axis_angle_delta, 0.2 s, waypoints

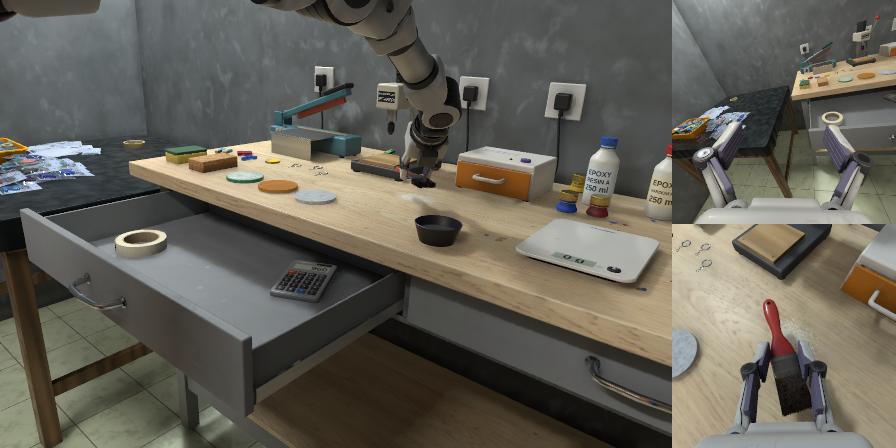R 644 -754 224, 71 -5 -70, -6 -100 0, 36. L 534 269 357, 83 -56 -7, -55 -78 -29, 96. Camera -341 -506 459, 94 -8 -33, -8 -100 3

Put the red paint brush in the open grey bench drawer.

right position: 0.0 0.0 0.7; rotation: 0.66 0.07 0.75 0.1; gripper: 0.0
left position: 0.0 0.0 0.0
